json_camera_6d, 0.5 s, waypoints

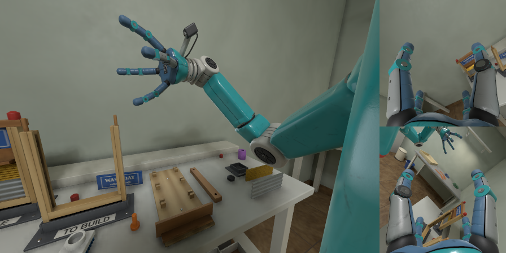R -113 -123 250, -73 20 -65, -68 -11 73, 126, tips 0 -73 123, 72 0 123, 0 72 123, -72 0 123. L -449 -179 -149, -43 -11 90, 90 -16 41, 126, tips 0 73 123, 73 0 123, 0 -73 123, -73 0 123. Base. Head -46 11. Camera 329, 0 -98 -19
{"right": {"position": [-0.113, -0.123, 0.250], "rotation": [-0.074, -0.973, -0.219, -0.675, -0.112, 0.729], "gripper": 0.126, "thumb": [0.000, -0.073, 0.123], "index": [0.072, 0.000, 0.123], "middle": [0.000, 0.072, 0.123], "ring": [-0.072, 0.000, 0.123]}, "left": {"position": [-0.449, -0.179, -0.149], "rotation": [-0.101, -0.981, -0.165, 0.899, -0.161, 0.406], "gripper": 0.126, "thumb": [0.000, 0.073, 0.123], "index": [0.073, 0.000, 0.123], "middle": [0.000, -0.073, 0.123], "ring": [-0.073, 0.000, 0.123]}, "base": [0.000, 0.000, 0.000], "head": [-0.810, 0.197]}

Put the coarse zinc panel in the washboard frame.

{"right": {"position": [-0.115, -0.122, 0.252], "rotation": [-0.073, -0.974, -0.216, -0.676, -0.111, 0.729], "gripper": 0.126, "thumb": [0.000, -0.073, 0.123], "index": [0.072, 0.000, 0.123], "middle": [0.000, 0.072, 0.123], "ring": [-0.072, 0.000, 0.123]}, "left": {"position": [-0.448, -0.179, -0.147], "rotation": [-0.100, -0.981, -0.164, 0.899, -0.160, 0.407], "gripper": 0.126, "thumb": [0.000, 0.073, 0.123], "index": [0.073, 0.000, 0.123], "middle": [0.000, -0.073, 0.123], "ring": [-0.073, 0.000, 0.123]}, "base": [0.038, 0.002, -0.099], "head": [-0.810, 0.198]}
